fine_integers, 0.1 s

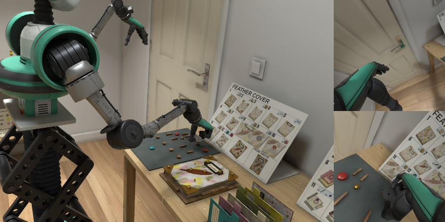R 586 -232 27, -1 1 -100, 100 -1 -1, 23, tips 17 20 107, 17 72 108, 7 43 69, -9 40 62, -21 39 56. L 537 260 382, 0 0 -100, -100 0 0, 96, tips 15 12 123, 21 -106 124, 4 -106 125, -13 -107 122, -28 -104 102. Base. Camera -260 -1100 651, 56 74 -38, 81 -58 7
58587,-23248,2688,-22162,-22046,61,2252,1663,2036,10664,1658,7230,10751,657,4347,6923,-942,3998,6151,-2131,3930,5586,53731,25955,38210,22185,-22210,-34,9600,1501,1198,12309,2112,-10566,12424,397,-10619,12530,-1256,-10691,12154,-2816,-10436,10223,0,0,0

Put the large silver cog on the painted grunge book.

56506,-25373,5131,-22305,-21886,57,794,1670,2966,10415,1781,6267,10481,656,4345,6681,-994,4047,6026,-2123,4007,5445,53692,25922,38241,22189,-22213,-28,9600,1501,1198,12309,2112,-10566,12424,397,-10619,12530,-1256,-10691,12154,-2816,-10436,10223,1,-10,4
